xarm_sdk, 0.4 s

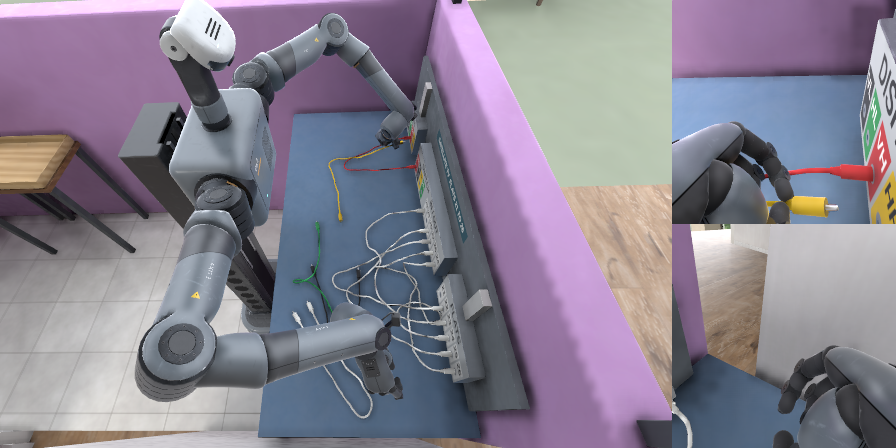R 443 -482 143, 40 11 -91, 9 -99 -8, 6, tips 17 31 108, 25 62 109, 6 44 75, -13 40 66. L 546 384 74, 41 5 -91, 52 -83 18, 0, tips 14 -37 108, 24 -51 110, 6 -45 65, -13 -42 58. Base. Camera 334 -569 984, -3 53 -85, 100 -1 -4
right.set_servo_cartesian([443.3, -482.2, 143.1, -175.2, -24.1, 3.2])
right.set_gripper_position(53)
right.move_thumb(17.3, 30.6, 107.7)
right.move_index(25.3, 62.1, 108.8)
right.move_middle(5.6, 44.1, 74.7)
right.move_ring(-13.1, 39.9, 66.2)
left.set_servo_cartesian([545.7, 383.7, 73.8, 168.7, -21.5, 36.4])
left.set_gripper_position(0)
left.move_thumb(14.4, -36.8, 108.0)
left.move_index(24.2, -50.9, 109.8)
left.move_middle(5.6, -44.7, 65.2)
left.move_ring(-13.5, -42.4, 58.3)
base.move(0.0, 0.0, 0.0)

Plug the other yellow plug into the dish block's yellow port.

right.set_servo_cartesian([443.8, -482.4, 142.8, -175.3, -24.1, 3.2])
right.set_gripper_position(51)
right.move_thumb(17.2, 30.3, 107.6)
right.move_index(25.1, 62.6, 108.5)
right.move_middle(5.6, 43.5, 74.1)
right.move_ring(-13.3, 39.7, 66.0)
left.set_servo_cartesian([569.7, 383.6, 67.3, 169.6, -18.6, 35.7])
left.move_thumb(18.1, -42.8, 105.4)
left.move_index(24.3, -44.0, 105.7)
left.move_middle(5.6, -44.8, 65.1)
left.move_ring(-13.4, -42.3, 58.1)
